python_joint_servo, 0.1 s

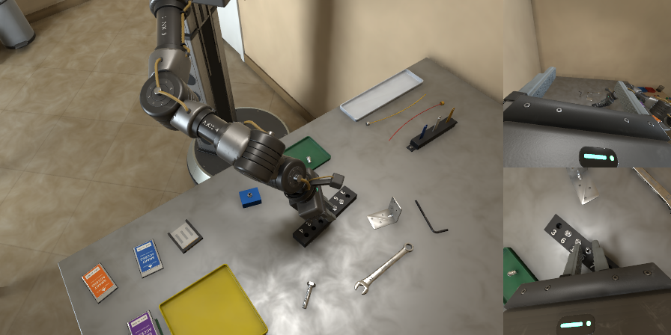R joints 35 62 -30 66 -63 -4 -132, 556 -582 36, 45 22 -86, 44 -90 0, 20. L joints 141 6 -95 136 -58 -52 5, 423 -104 547, 70 -72 -7, -72 -69 -3, 110. Torso joints 777. Camera 637 -1060 862, -30 52 -80, 92 38 -9
right.servo_j([0.611, 1.088, -0.531, 1.147, -1.105, -0.072, -2.303])
right.gripper.move(0.020)
left.servo_j([2.458, 0.099, -1.657, 2.379, -1.010, -0.915, 0.088])
left.gripper.move(0.110)
torso.move(0.777)

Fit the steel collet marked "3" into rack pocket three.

right.servo_j([0.620, 1.100, -0.526, 1.169, -1.122, -0.076, -2.283])
right.gripper.move(0.025)
left.servo_j([2.459, 0.098, -1.657, 2.380, -1.010, -0.915, 0.090])
